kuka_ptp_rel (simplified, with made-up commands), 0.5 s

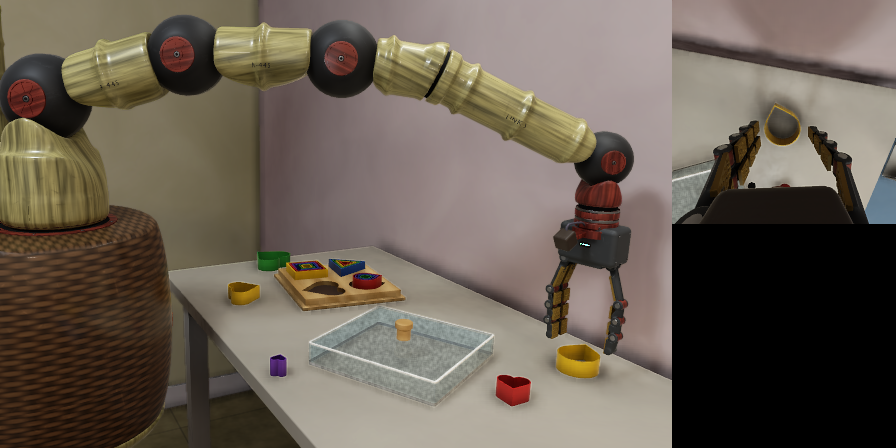R joints 33 73 7 35 0 65 -42, 737 -457 62, 0 0 -100, 16 -99 0, 77. Torso joints 333. Base. Camera -90 -1054 446, 51 83 -22, 86 -52 2

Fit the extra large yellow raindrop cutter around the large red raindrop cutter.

PTP_REL {A1 -0.13, A2 -0.81, A3 0.48, A4 0.84, A5 0.01, A6 -0.51, A7 0.13}
